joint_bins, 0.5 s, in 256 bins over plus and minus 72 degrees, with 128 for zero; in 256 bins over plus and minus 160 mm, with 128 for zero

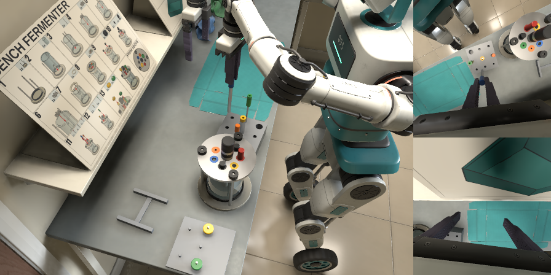R joints 103 37 -97 76 -80 94 -119, 550 -240 232, 0 0 -100, -39 -92 0, 128. L joints 110 7 -93 83 -70 92 43, 435 -25 271, 0 0 -100, 53 85 0, 16. Torso joints 384. Base. Camera 501 791 973, 1 -63 -77, -100 -2 0

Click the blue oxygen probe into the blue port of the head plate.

128 128 128 128 128 128 128 255 136 149 129 123 132 142 127 14 128 128 128 128
